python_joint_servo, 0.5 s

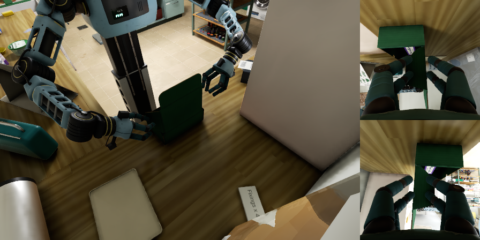R joints 40 49 -43 75 -68 74 2, 525 -207 147, 5 79 -60, -100 0 -8, 24, tips 19 -21 131, 19 19 130, -19 19 130, -19 -19 130. L joints 51 43 -61 81 -69 60 14, 527 97 147, 4 -78 -62, 100 -1 7, 29, tips 18 23 131, 19 -23 131, -19 -22 131, -19 22 131. Torso joints 884. Base. Camera 942 -342 656, -54 36 -76, 61 79 -6
right.servo_j([0.698, 0.855, -0.755, 1.305, -1.188, 1.293, 0.034])
right.gripper.move(0.024)
right.move_thumb(0.019, -0.021, 0.131)
right.move_index(0.019, 0.019, 0.130)
right.move_middle(-0.019, 0.019, 0.130)
right.move_ring(-0.019, -0.019, 0.130)
left.servo_j([0.883, 0.758, -1.071, 1.413, -1.204, 1.055, 0.237])
left.gripper.move(0.029)
left.move_thumb(0.018, 0.023, 0.131)
left.move_index(0.019, -0.023, 0.131)
left.move_middle(-0.019, -0.022, 0.131)
left.move_ring(-0.019, 0.022, 0.131)
torso.move(0.884)
base.move(0.000, 0.000, 0.000)

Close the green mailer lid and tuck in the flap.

right.servo_j([0.670, 0.808, -0.775, 1.370, -1.201, 1.213, 0.085])
right.gripper.move(0.035)
right.move_thumb(0.019, -0.025, 0.131)
right.move_index(0.019, 0.026, 0.131)
right.move_middle(-0.019, 0.030, 0.131)
right.move_ring(-0.019, -0.026, 0.131)
left.servo_j([0.853, 0.682, -1.084, 1.418, -1.214, 0.974, 0.251])
left.gripper.move(0.036)
left.move_thumb(0.018, 0.026, 0.131)
left.move_index(0.019, -0.026, 0.131)
left.move_middle(-0.019, -0.028, 0.131)
left.move_ring(-0.019, 0.026, 0.131)
